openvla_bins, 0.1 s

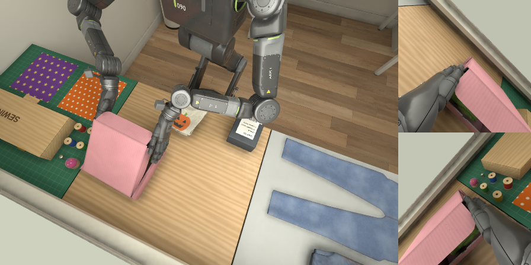R -320 -30 704, 53 84 13, -83 48 29, 30, tips 57 104 74, 27 143 96, 4 153 102, -18 145 97, -40 123 85. L -215 18 686, -90 20 40, -25 -96 -9, 29, tips 51 -105 75, 27 -143 97, 5 -153 102, -18 -145 98, -40 -123 85. Base. Camera 779, -1 -37 -93

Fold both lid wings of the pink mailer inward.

128 128 129 129 127 128 83 128 128 128 128 128 128 128 128 128 128 128 128 128 128 128 128 128 129 128 129 127 78 128 128 128 128 128 128 128 128 128 128 128 128 128 128 128 128 128 128
